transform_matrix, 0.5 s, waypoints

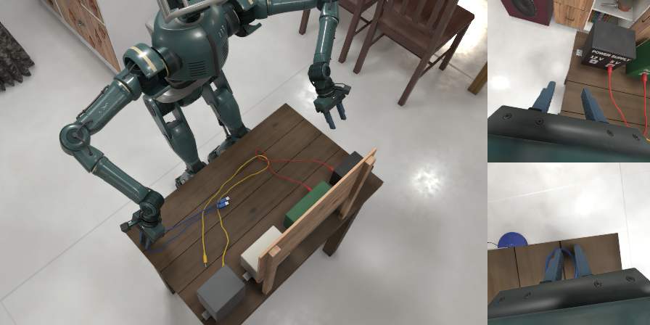R 389 -551 816, 3 -37 -93, -100 -8 0, 22. L 546 243 923, 60 0 -80, 0 -100 0, 50. Base. Camera 984 -654 2246, -36 34 -87, 69 73 0
right matrix: 0.073 -0.997 0.033 0.389 -0.924 -0.080 -0.374 -0.551 0.375 -0.003 -0.927 0.816; gripper: 0.022
left matrix: 0.804 0.001 0.595 0.546 -0.002 -1.000 0.003 0.243 0.595 -0.004 -0.804 0.923; gripper: 0.050
base: 0.000 0.000 0.000

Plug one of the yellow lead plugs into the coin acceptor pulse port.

right matrix: 0.074 -0.997 0.032 0.389 -0.917 -0.081 -0.391 -0.549 0.392 -0.001 -0.920 0.820; gripper: 0.048
